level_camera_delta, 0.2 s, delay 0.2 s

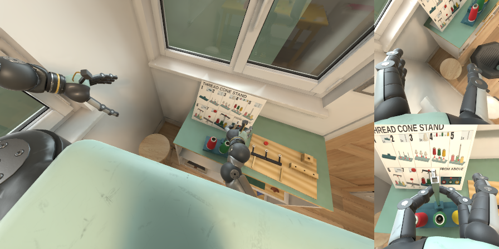R 259 593 330, 27 56 79, 95 1 -33, 6, tips 0 -13 144, 23 78 145, 0 10 146, -23 86 142. L -300 374 354, 52 75 41, 20 36 -91, 126, tips 0 76 145, 23 -74 147, 0 -74 147, -23 -74 147. Base. Camera 837, 0 86 51, 100 0 0

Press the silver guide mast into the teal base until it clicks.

R499505500500500499494t500519491i500500500m500470483r500503498 L500500500500500500500 B500500500
